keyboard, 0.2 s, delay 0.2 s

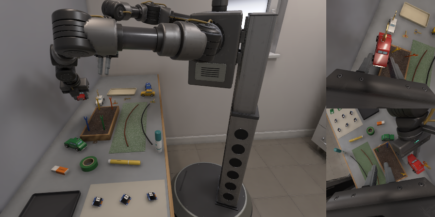R -281 250 830, -11 86 -49, -98 0 21, 21. L -416 374 838, -12 82 56, 98 1 19, 45. Base. Camera 520, -1 48 88, 100 3 0

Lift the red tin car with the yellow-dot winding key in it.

L> d37 r8 s24 e6 x7
